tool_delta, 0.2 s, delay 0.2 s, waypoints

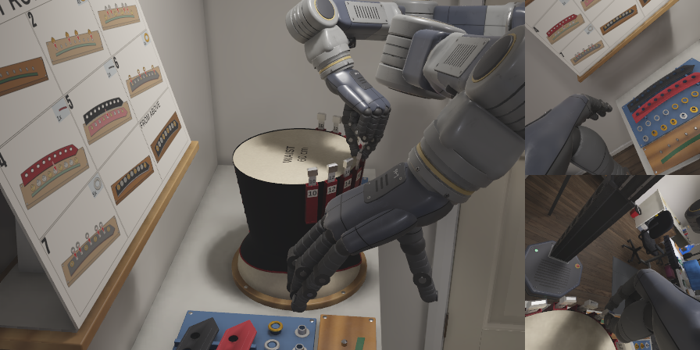R 147 449 935, -13 98 -14, 85 4 -53, 0, tips 13 39 123, 18 54 126, 6 45 63, -11 43 57, -22 42 51. L 80 365 461, 0 100 0, 99 0 -14, 96, tips 15 12 123, 21 -106 124, 4 -106 125, -13 -107 122, -28 -104 102. Base. Camera 728, -2 46 89, 100 5 0

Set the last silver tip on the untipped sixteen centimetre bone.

R501499507500500500500t506519493i502479490m500500499r500500499l501499501 L500499500 B501500500
